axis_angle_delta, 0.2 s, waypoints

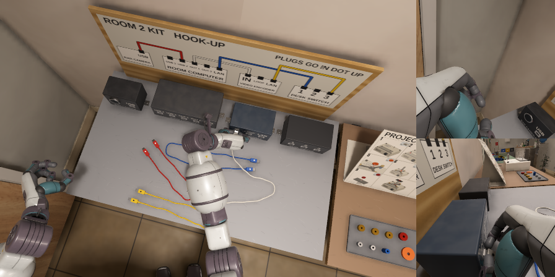R 736 -380 34, 51 -29 -81, -50 -86 -1, 5, tips 21 40 132, 26 75 137, 9 56 78. L 599 238 280, 60 -40 -69, -55 -84 0, 14, tips 24 -34 134, 26 -82 136, 9 -55 93. Base. Camera 396 -221 1160, 28 -3 -96, -10 -100 0

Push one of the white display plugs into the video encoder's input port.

right position: 0.2 -0.1 -0.3; rotation: -0.15 0.77 -0.63 0.3; gripper: 0.0; thumb: 0.6 2.4 -1.2; index: 0.6 -2.5 -1.6; middle: 0.0 -0.1 0.0
left position: 0.2 -0.1 -0.1; rotation: 0.34 0.94 0.00 0.1; gripper: 1.3; thumb: 0.0 0.0 -0.1; index: 0.0 0.0 0.0; middle: 0.0 0.0 0.0
base: 0.0 0.0 0.0
